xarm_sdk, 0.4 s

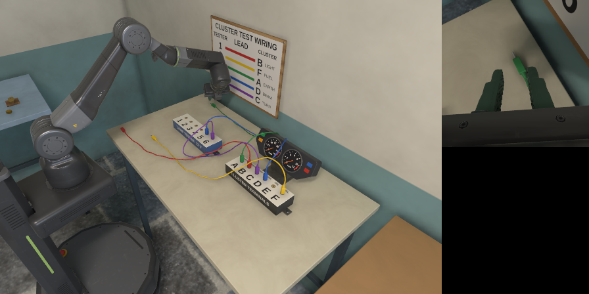R 753 -91 71, 35 54 -77, 83 -55 -1, 28. Base. Camera -137 -973 761, 57 54 -62, 68 -74 -2
arm.set_servo_cartesian([752.8, -91.2, 71.3, -179.3, -39.8, 56.1])
arm.set_gripper_position(219)
base.move(0.0, 0.0, 0.0)

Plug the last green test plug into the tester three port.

arm.set_servo_cartesian([758.2, -92.5, 54.8, -180.0, -39.9, 56.4])
base.move(-0.1, -0.1, 0.0)
